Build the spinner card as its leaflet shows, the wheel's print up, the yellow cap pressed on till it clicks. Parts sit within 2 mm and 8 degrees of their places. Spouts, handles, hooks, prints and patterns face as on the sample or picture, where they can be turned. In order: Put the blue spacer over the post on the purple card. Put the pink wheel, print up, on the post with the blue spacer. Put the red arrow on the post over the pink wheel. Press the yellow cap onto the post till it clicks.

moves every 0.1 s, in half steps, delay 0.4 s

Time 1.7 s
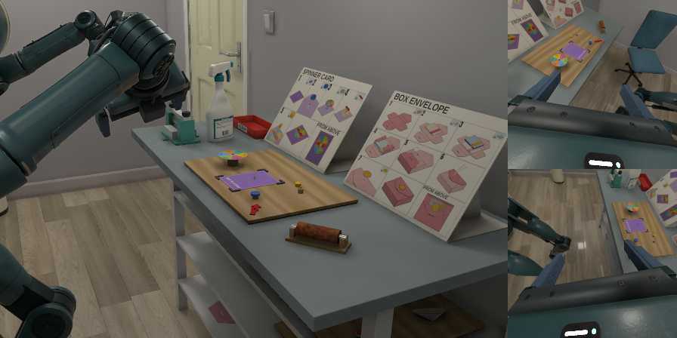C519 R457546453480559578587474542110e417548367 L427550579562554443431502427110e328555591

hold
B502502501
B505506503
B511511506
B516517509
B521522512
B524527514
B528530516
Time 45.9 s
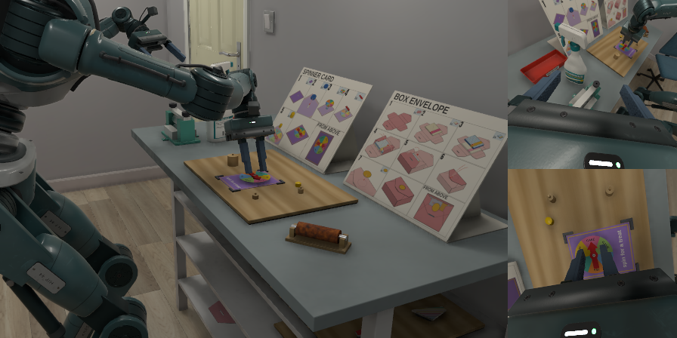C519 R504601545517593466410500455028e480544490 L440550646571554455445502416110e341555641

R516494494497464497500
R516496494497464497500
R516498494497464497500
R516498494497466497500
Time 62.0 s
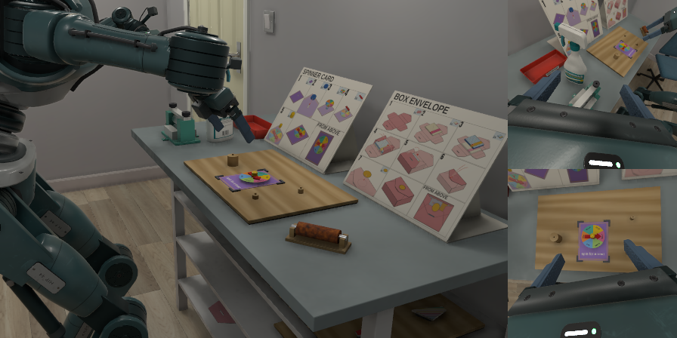C519 R491576538545583534561500421110e481523446 L440551646571554455445502416110e340555641

hold
hold
hold
hold
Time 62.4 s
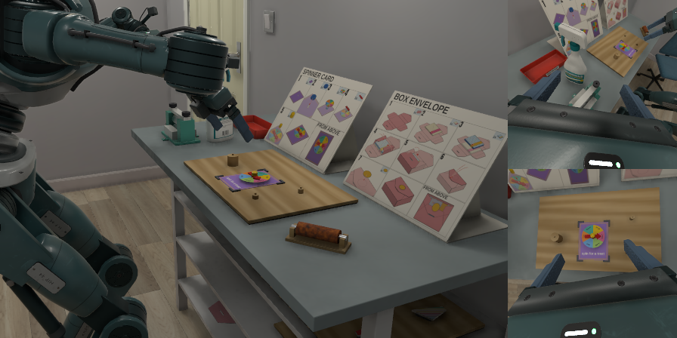C519 R491575538545582535561500421110e480523445 L440551646571554455445502416110e340555641

hold
hold
hold
hold
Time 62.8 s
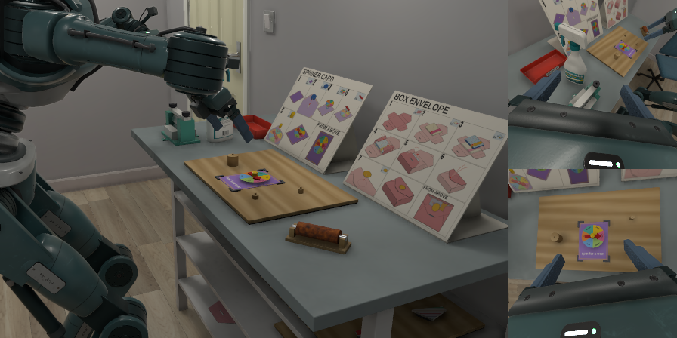C519 R491575537545582535561500421110e480523445 L440551646571554455445502416110e340555641

hold
hold
hold
hold
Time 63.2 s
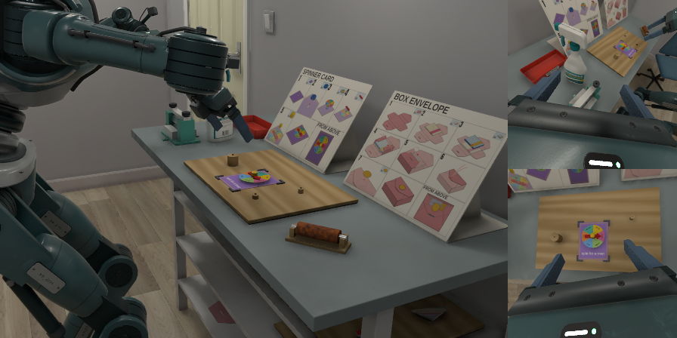C519 R491576537545582535561500421110e480523445 L440551646571554455445502416110e340555641

done
